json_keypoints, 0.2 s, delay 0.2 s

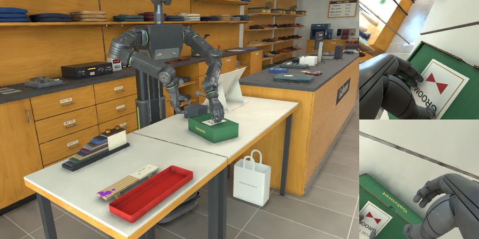R 553 -210 977, 13 83 -53, -8 -53 -84, 36, tips 12 15 104, 20 63 105, 5 64 105, -9 34 56, -18 33 50. L 605 -59 889, 0 1 -100, -92 40 0, 43, tips 12 -12 104, 18 -67 105, 3 -67 105, -11 -67 102, -23 -70 91. Base. Camera 1656 -1132 1372, -75 59 -31, 63 78 -3
{"right": {"points": [536.7, -310.1, 1041.5, 555.0, -195.1, 1001.1, 550.4, -224.8, 953.6], "thumb": [12.0, 14.6, 104.3], "index": [20.0, 63.3, 105.0], "middle": [5.3, 63.6, 105.1], "ring": [-8.5, 33.5, 55.7], "little": [-18.2, 32.5, 50.2]}, "left": {"points": [604.9, -60.0, 1008.9, 576.4, -46.6, 888.9, 634.0, -71.9, 888.9], "thumb": [11.6, -11.6, 104.3], "index": [17.7, -67.1, 105.1], "middle": [3.0, -67.2, 104.9], "ring": [-10.7, -67.2, 102.1], "little": [-22.7, -69.6, 91.4]}, "base": [0.0, 0.0, 0.000]}

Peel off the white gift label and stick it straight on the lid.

{"right": {"points": [537.8, -311.2, 1040.2, 555.7, -196.0, 1000.1, 550.9, -225.9, 952.1], "thumb": [12.1, 14.6, 104.4], "index": [19.9, 64.0, 104.7], "middle": [5.3, 64.2, 105.2], "ring": [-8.6, 33.6, 55.8], "little": [-18.0, 32.5, 50.2]}, "left": {"points": [605.1, -65.5, 1013.5, 576.2, -52.0, 893.5, 634.4, -77.6, 893.5], "thumb": [12.2, -11.6, 104.6], "index": [17.7, -67.3, 105.1], "middle": [3.1, -67.7, 105.5], "ring": [-10.7, -67.4, 102.1], "little": [-22.7, -69.7, 91.4]}}
